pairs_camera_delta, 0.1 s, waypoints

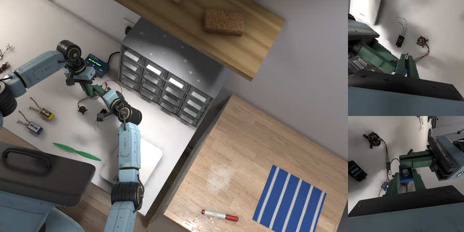R -302 -101 1518, -67 -49 57, -24 -58 -78, 33. L -338 -93 1520, 21 68 70, -91 -11 39, 7. Camera 1479, 17 -38 -91

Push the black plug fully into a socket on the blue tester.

R: position x=+0 y=+1 z=+0 rotation rx=-0.2 ry=-0.3 rz=-0.1 grip=-33 | L: position x=+0 y=+0 z=+0 rotation rx=+0.6 ry=+0.2 rz=-0.9 grip=-7
